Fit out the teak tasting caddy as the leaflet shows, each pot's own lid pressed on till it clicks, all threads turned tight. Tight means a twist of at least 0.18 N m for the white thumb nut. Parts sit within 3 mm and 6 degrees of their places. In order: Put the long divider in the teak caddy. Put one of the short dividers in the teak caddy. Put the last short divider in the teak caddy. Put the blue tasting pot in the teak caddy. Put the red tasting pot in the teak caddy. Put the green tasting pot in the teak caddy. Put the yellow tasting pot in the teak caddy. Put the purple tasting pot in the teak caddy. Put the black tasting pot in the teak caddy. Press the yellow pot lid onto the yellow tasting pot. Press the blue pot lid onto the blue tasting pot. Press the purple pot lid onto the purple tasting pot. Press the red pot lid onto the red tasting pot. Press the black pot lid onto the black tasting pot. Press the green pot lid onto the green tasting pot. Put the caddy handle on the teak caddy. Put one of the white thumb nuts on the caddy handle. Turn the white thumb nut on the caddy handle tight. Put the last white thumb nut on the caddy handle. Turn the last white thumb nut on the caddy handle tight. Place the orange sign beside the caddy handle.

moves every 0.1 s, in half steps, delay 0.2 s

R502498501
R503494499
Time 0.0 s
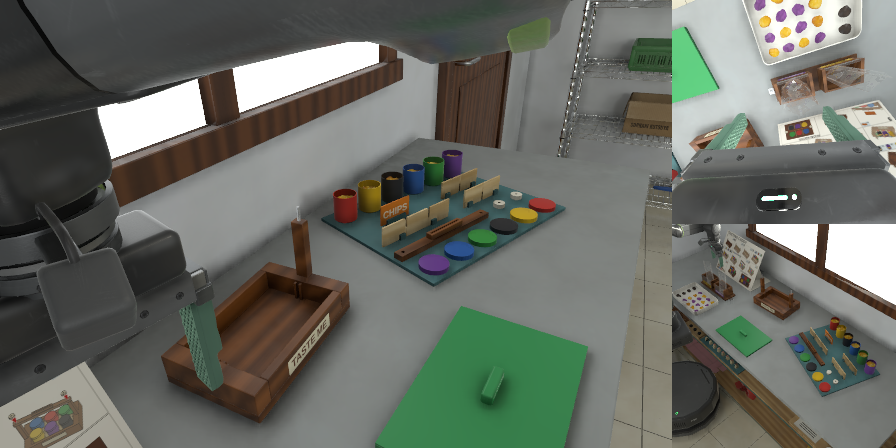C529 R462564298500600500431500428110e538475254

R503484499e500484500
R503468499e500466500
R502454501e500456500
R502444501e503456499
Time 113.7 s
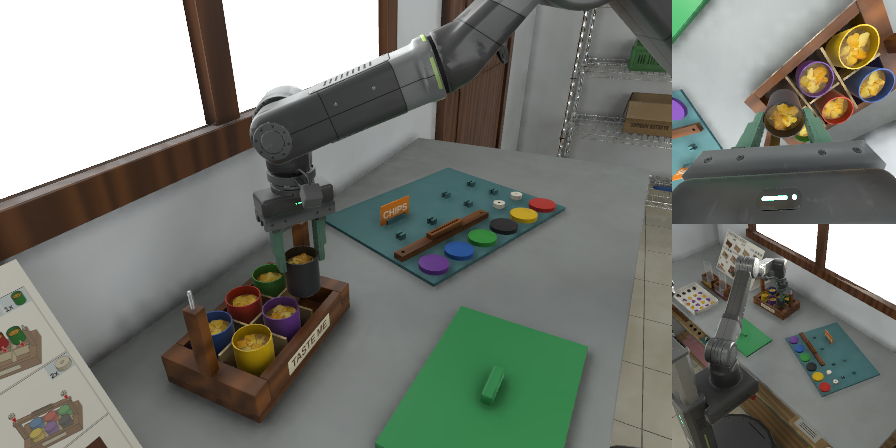C529 R479603405500600500411500454055e558501384

hold
hold
hold
R504514499
R504532499
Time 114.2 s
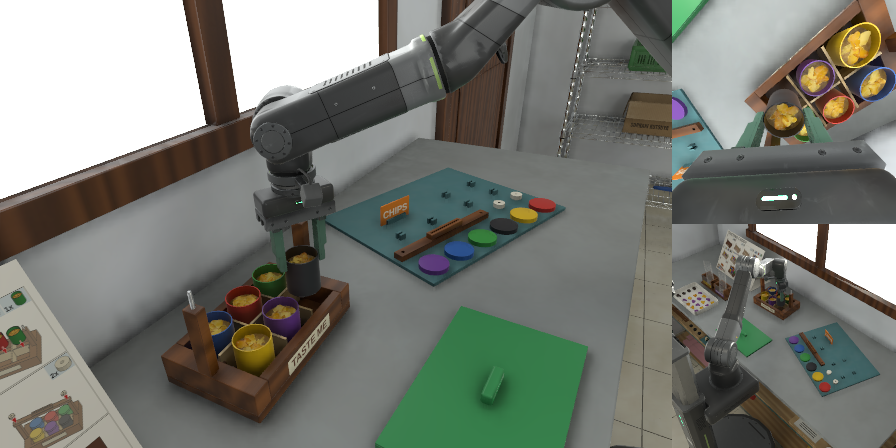C529 R479603405500600500411500454055e558501384

R502546501
R502546501
R502542501
R504534501
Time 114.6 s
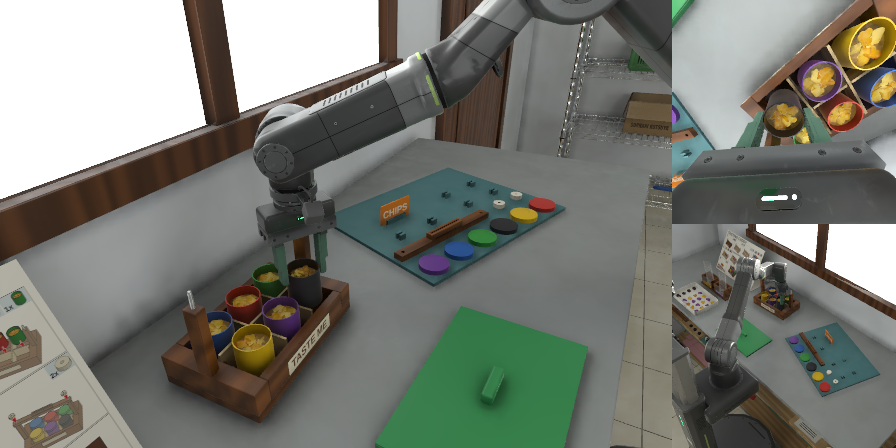C529 R479612405501600500411501454055e555505384

R504520501
hold
hold
R502498501500500500510
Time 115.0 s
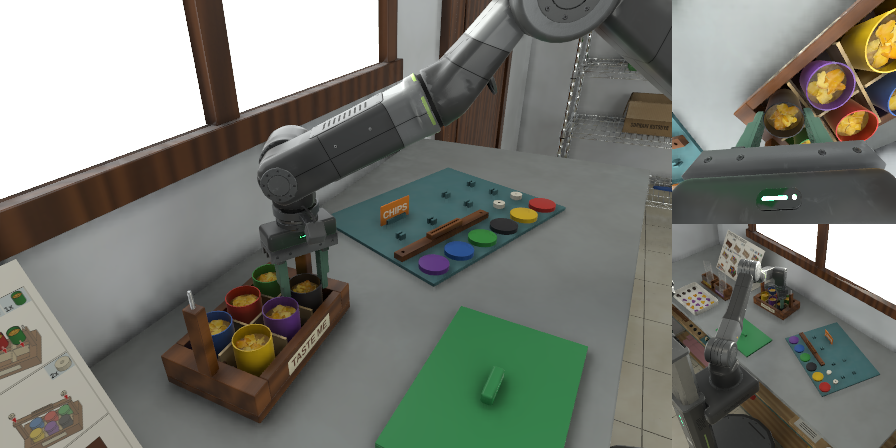C529 R479617405500600500411500454055e554508384

hold
hold
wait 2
R503498499
hold
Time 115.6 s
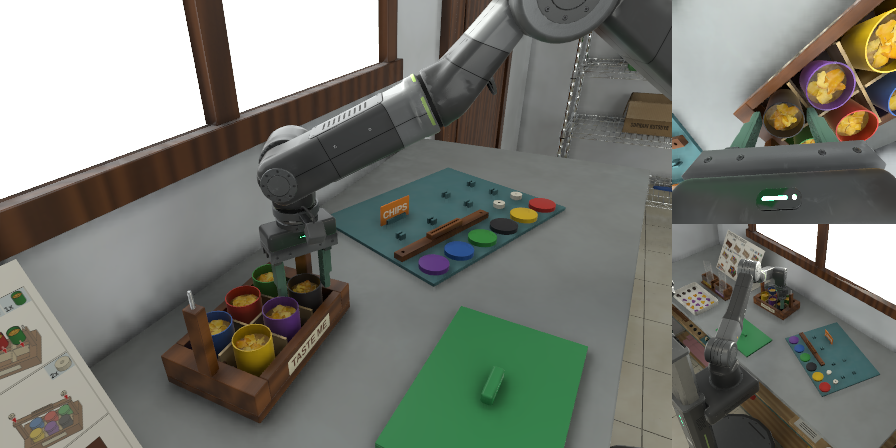C529 R479617405500600500411500454065e554508384

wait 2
R504476501
R505452504499500502500
R519442513499496502500
R540446525500492500511
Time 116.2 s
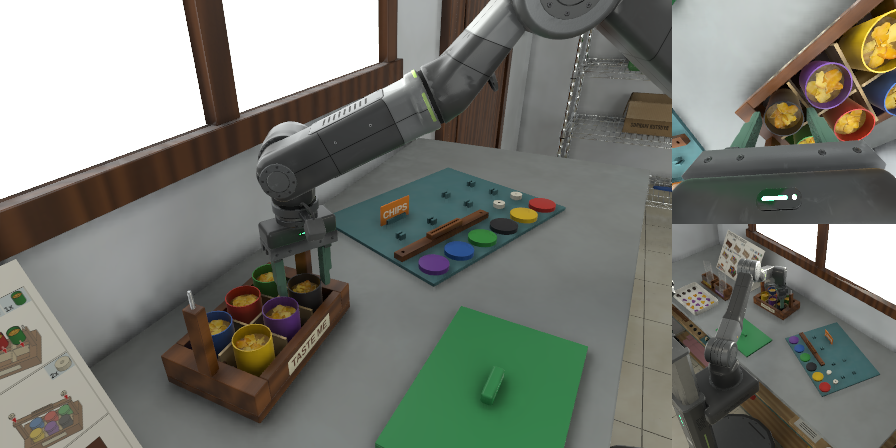C529 R479612405500600500411500454065e556505384

R567456545500486500500
R591466560500478500500
R605478569500474500500
R608488572500476500500
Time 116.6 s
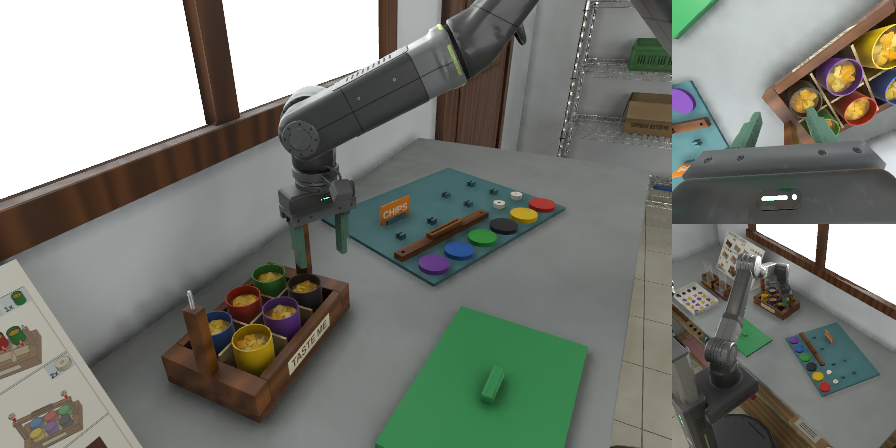C529 R492603414499600500417500445076e565491389

R610498573501476498500
R610504573501476498500
R610506573500476500500
R610508573500478500500
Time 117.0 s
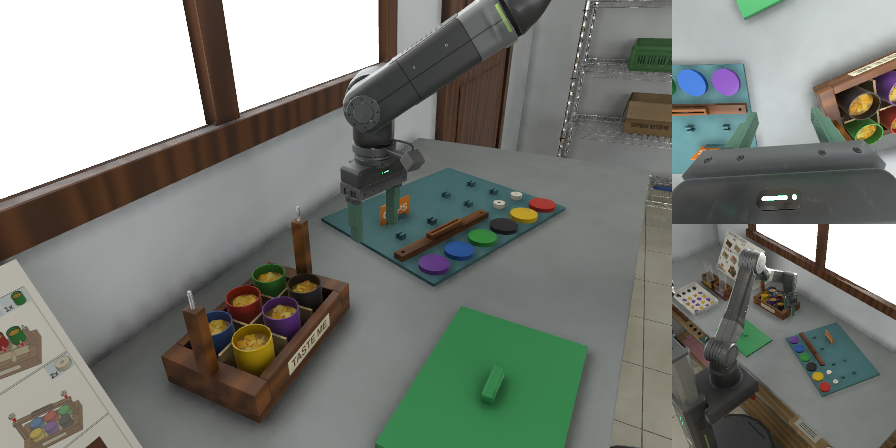C529 R515602430500600500428500430076e576481398

R610512571501478498500
R609516571501476498500
R609518571500476500500
R608518572500478500500
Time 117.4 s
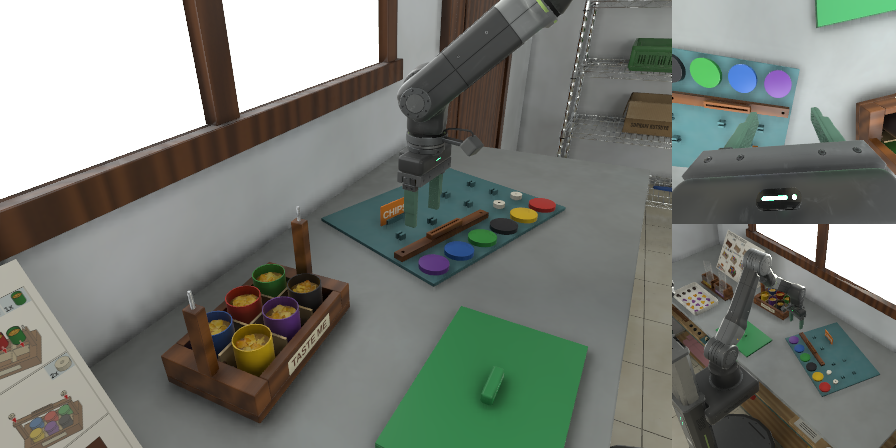C529 R536605444500600500440500420076e583476405

R608520572501478498500
R607522570503478499500
R607526570502476501500
R607528570500476500500
